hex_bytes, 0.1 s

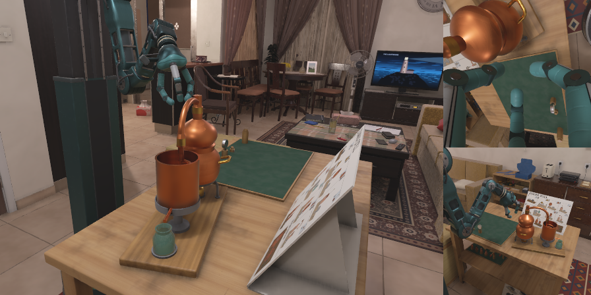R -124 160 907, 25 94 -25, -20 30 93, 38, tips 0 -27 152, 24 14 153, -23 13 152. Base. Camera 453, 1 33 94, 100 -4 0

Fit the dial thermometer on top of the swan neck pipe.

7A492081D7E67E282EBE9800800800800800800800800800800800800
